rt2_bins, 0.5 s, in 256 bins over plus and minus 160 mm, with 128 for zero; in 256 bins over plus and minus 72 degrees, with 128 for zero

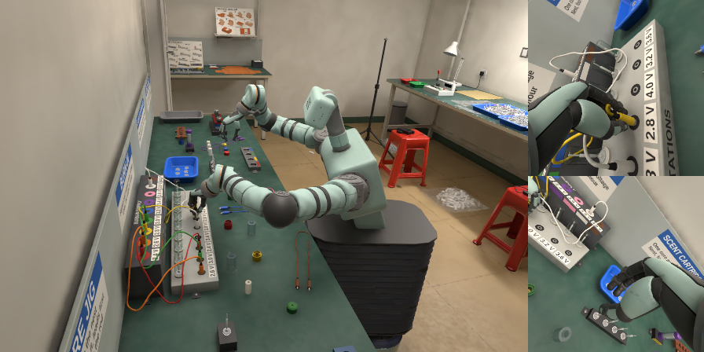R 559 -157 225, 0 0 -100, 98 17 0, 21, tips 13 22 105, 20 56 105, 6 56 105. L 645 158 63, 17 10 -98, -80 59 -8, 0, tips 11 -34 104, 22 -51 106, 5 -41 103. Base. Camera 423 1214 747, -1 -89 -45, -100 -2 5

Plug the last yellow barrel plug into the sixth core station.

0 128 128 128 128 128 128 187 128 128 128 128 128 128 128 128 128 128 128 129 128 128 128 195 127 147 132 129 115 130 128 114 131 128 128 128
